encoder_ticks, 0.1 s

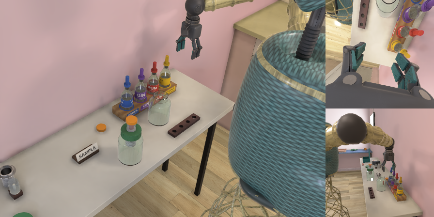R joints 126 72 49 124 95 79 -30, 581 -381 302, 1 0 -100, 98 -21 1, 80. Torso joints 800. Base. Camera -40 1032 1197, 35 -69 -63, -85 -51 8
3485,2866,2608,3462,3133,2945,1705,80,800,0,0,2048

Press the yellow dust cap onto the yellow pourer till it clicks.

done
